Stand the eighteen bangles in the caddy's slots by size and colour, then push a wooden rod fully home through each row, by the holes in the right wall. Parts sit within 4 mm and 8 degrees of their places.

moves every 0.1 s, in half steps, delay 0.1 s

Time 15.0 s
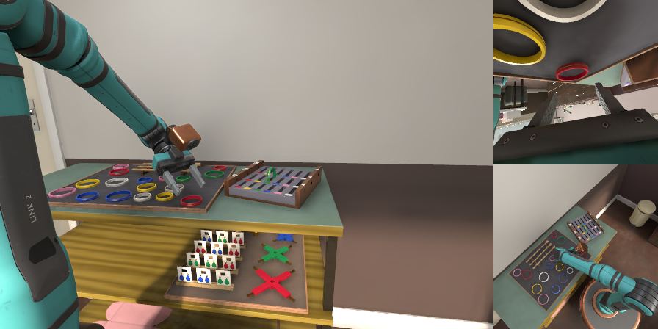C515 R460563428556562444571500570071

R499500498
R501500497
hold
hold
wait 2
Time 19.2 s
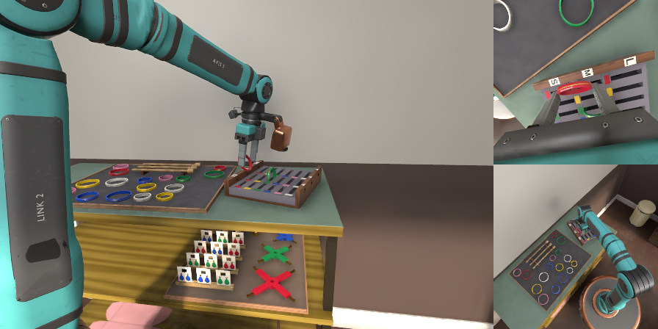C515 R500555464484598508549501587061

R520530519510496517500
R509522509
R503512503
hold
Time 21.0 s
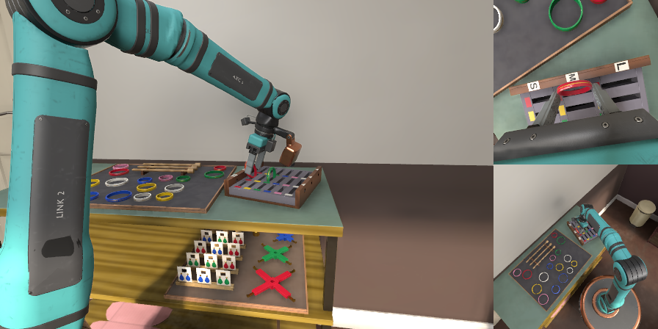C515 R504563469472595514546500589061

R516500491487500471500
R510504493487500471500
R506506495487500473500
R503510497489500476500
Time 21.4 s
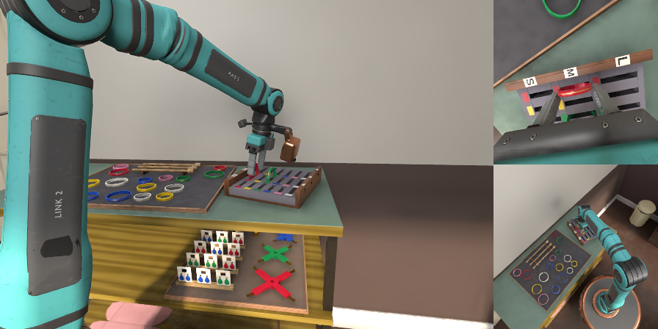C515 R506563468485599508546500589061

R501512497490500478500
R501512497491500480500
hold
hold
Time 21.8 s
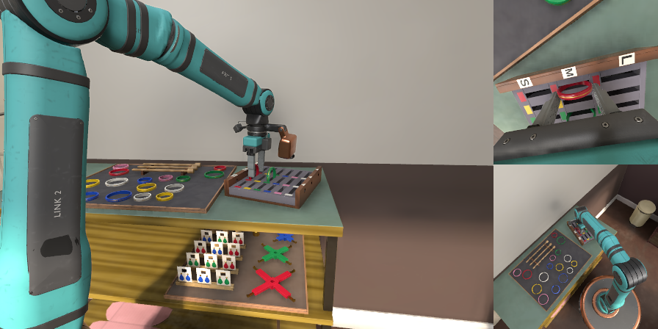C515 R506565468497600502546500589061

hold
R498498496
hold
R498498496500500500507
hold
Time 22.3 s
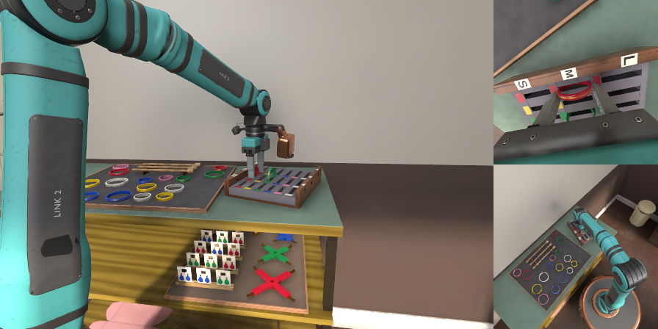C515 R506566468500600500546500589061

hold
hold
hold
R497484499499500498500
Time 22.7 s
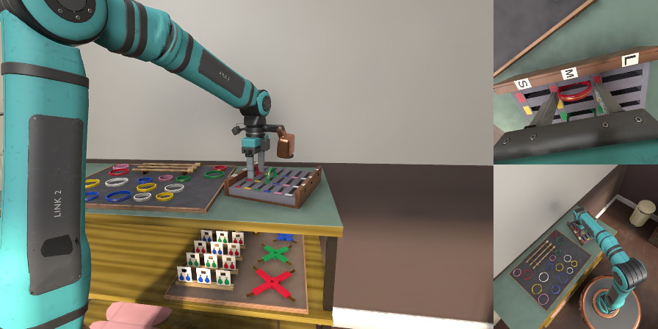C515 R506566467500600500546500589068

R497466497497502493500
R487440495493504485500
R474418492487506477503
R446414487484508470500
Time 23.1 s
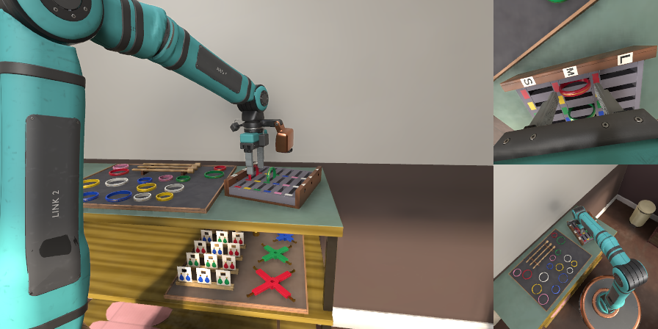C515 R506561467504600498547500588068

R417422483480510465500
R391448478478510462500
R376476474477510460500
R370502472477510460500
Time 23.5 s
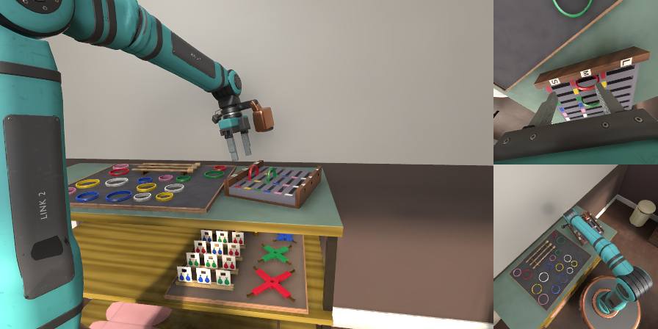C515 R493550465522597486551500586071

R369520470475510461500
R368530471475512461500
R368534471474512462500
R368536472474512462500
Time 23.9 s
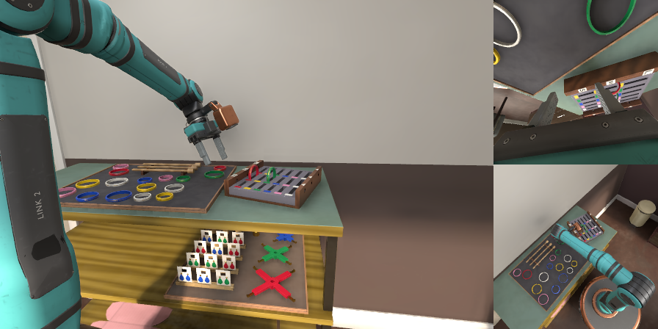C515 R472553461541587472556500583071

R368536472473510464500
R376536474473510466500
R388534477475510470500
R411532479478508477500
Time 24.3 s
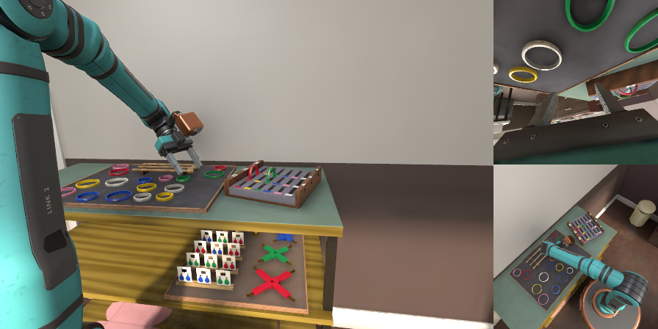C515 R452558457556571458561499579071

R433528484484506483500
R458522491
hold
R492504497
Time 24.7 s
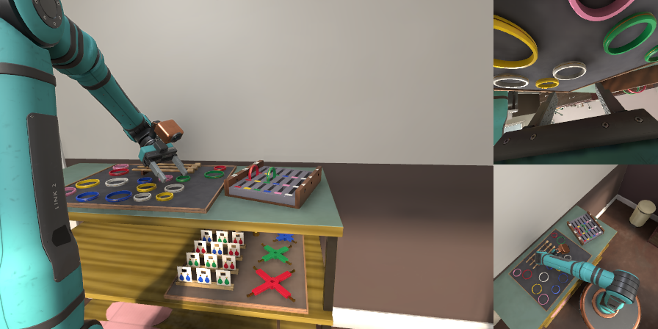C515 R442563455561562451563500578071

hold
hold
R501518497
R501534497
R501544497
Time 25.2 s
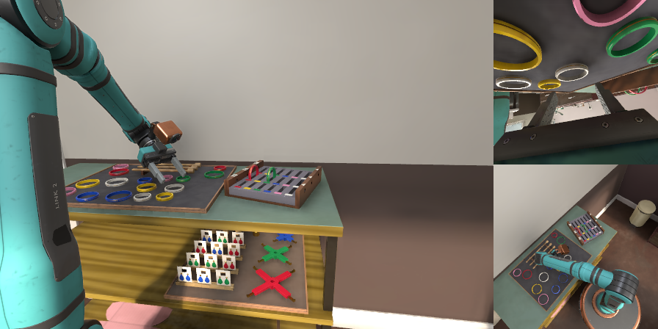C515 R441564455561562450563500577071

R499538498
R499524498
R499512498
hold
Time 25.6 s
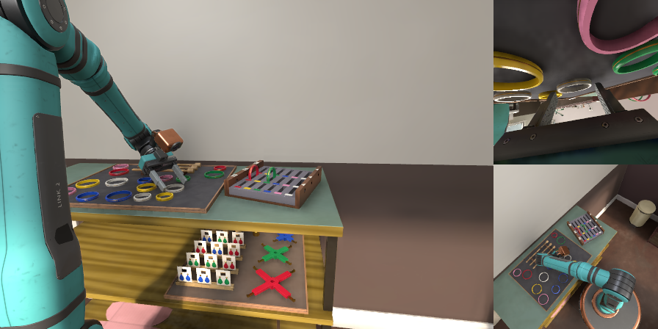C515 R441570455561562450563500577071

hold
R499500498500502500488
hold
hold
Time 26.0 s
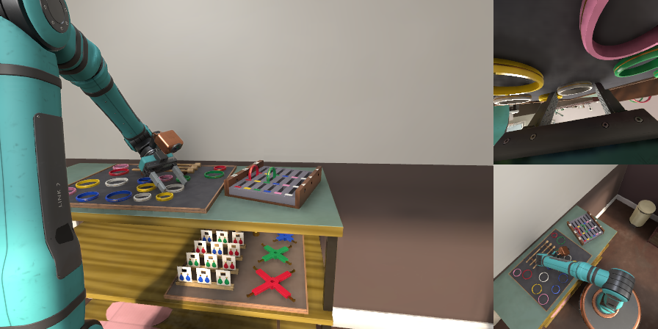C515 R441571455561562450563500577064

hold
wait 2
R504480498503498501500
R508462498504498505500
R521434497510496513500
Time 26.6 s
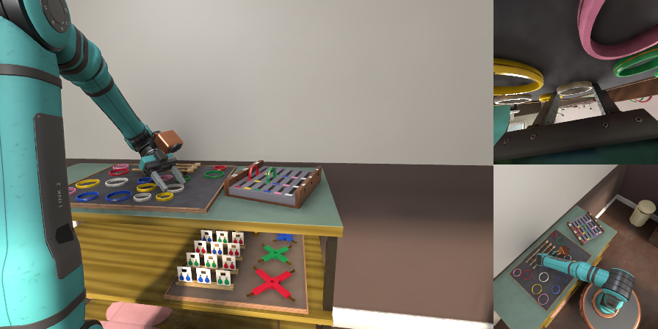C515 R441570455560562450564500577061

R538418496516496521500
R567416493521494528500
R594424494526494532500
R617444492527492534500
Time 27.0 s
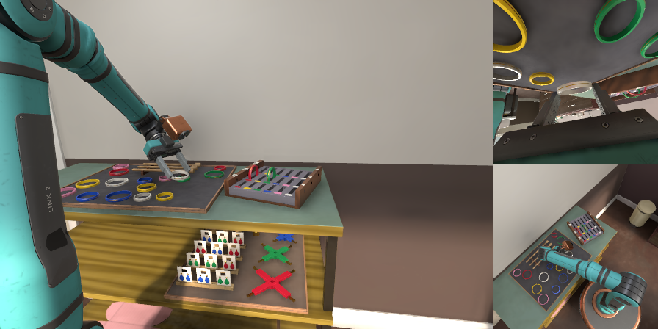C515 R448558455554572457562501579061

R631460493527492536500
R637476492527492536500
R639486491527492536500
R640494493527492536500
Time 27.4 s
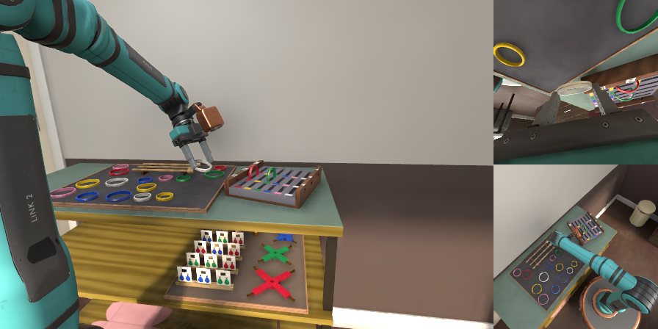C515 R468552454539587470559501581061

R642496492527492536500
R642496492526492537500
R642496492526492537500
R640496493526492537500
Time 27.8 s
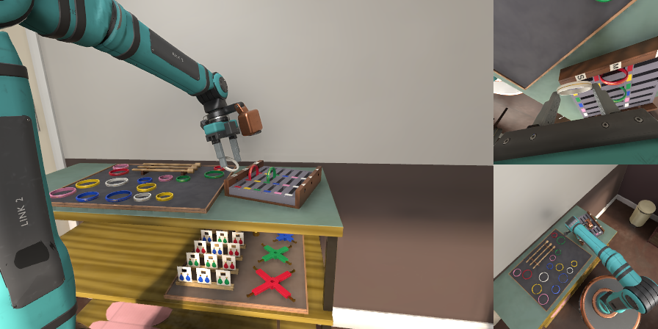C515 R490552452521597485555501584061

R640498493526492537500
R639498491523492536500
R639498491523494536500
R639504491522494538500
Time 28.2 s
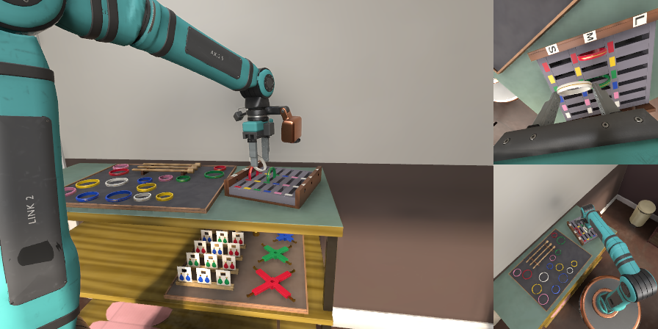C515 R512552451501600499551501586061

R635510493522494538500
R622522492520492535500
R603530494519494531500
R572538493513496523500
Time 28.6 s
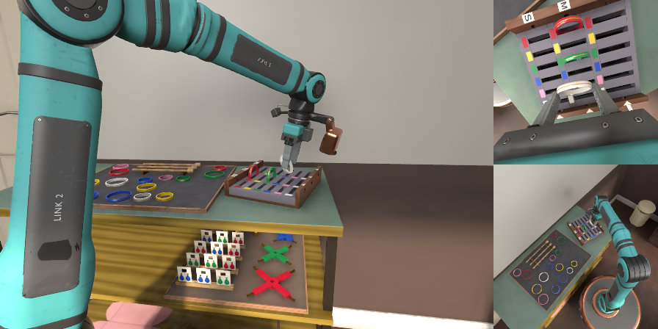C515 R533554450480597510548500588061

R544538495509498516500
R521528497
hold
hold
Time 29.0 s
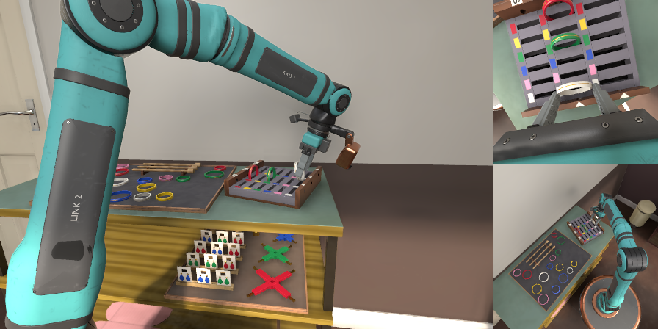C515 R541560450471595515546500589061

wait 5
R497496497
hold
hold
R497498499
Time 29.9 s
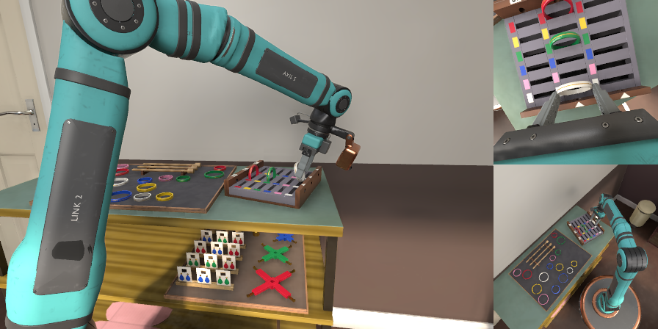C515 R541560450471595515546500589061

R496500500
R492502502500498500500
R490504502
R490504502
R490506502
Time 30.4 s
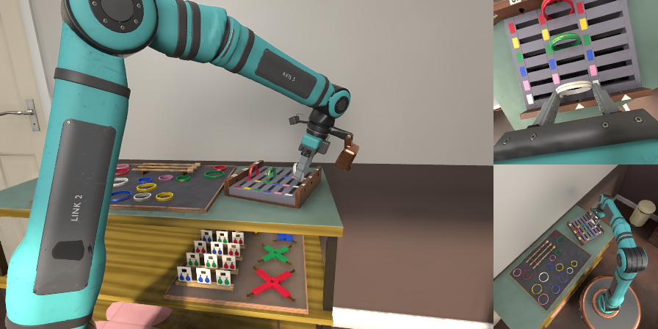C515 R540561450471595515546500589061

R494506501
R496506500
R503504497498500496500
R508502494495500489500
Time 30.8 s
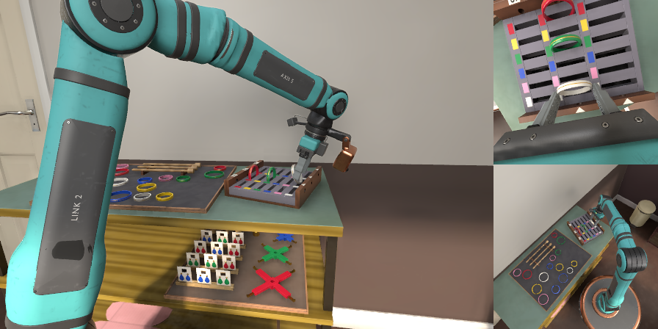C515 R539562450471595515546500589061

R514500491491500480500
R515498489487500473500
R513502490486500469500
R508506494487500471500
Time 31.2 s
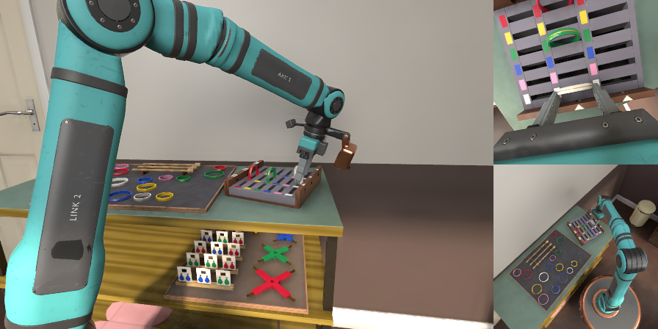C515 R541563450479597511546500589061

R503510497488500475500
R501510497489500476500
R499510498490500478500
R499508498492500484500
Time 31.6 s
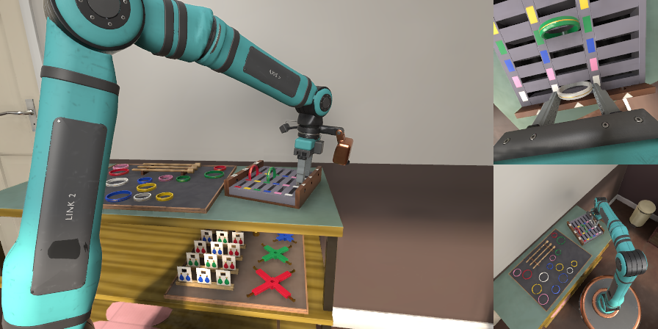C515 R542564449493600504546500589061

hold
hold
hold
R499498498500500500507
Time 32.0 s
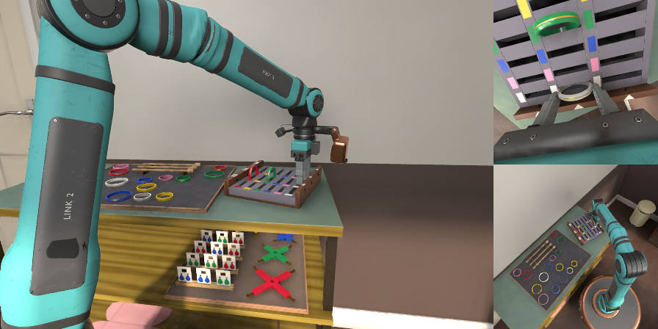C515 R542566449500600500545500589061

hold
hold
R497484497499502498500
R494466496497502495500
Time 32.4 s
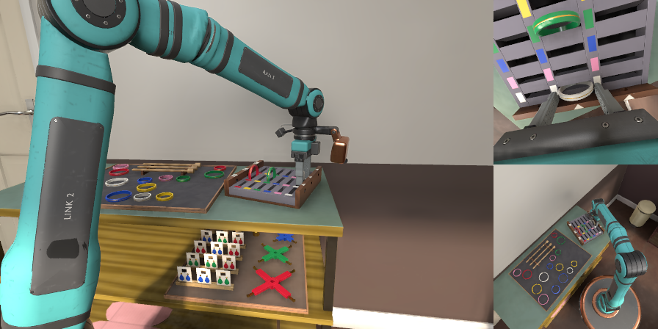C515 R542566449500600500545500589068

R482442495495500489500
R464422494492500484492
R434420491490500478500
R404430487486500475500
